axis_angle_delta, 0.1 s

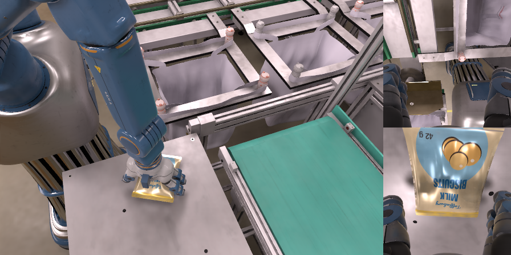R 281 -406 899, 0 0 -100, 88 -48 0, 115, tips 0 -72 116, 15 70 117, -15 70 117. L 447 191 1145, 0 0 -100, 0 -100 0, 115, tips 0 72 116, 15 -71 117, -15 -71 117. Camera 265 -699 1524, 22 54 -81, 94 -35 2

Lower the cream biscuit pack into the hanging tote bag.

right position: 0.0 0.0 -1.7; rotation: -0.07 -0.91 0.42 0.1; thumb: 0.0 0.0 0.0; middle: 0.0 0.0 0.0
left position: 0.0 0.0 0.0
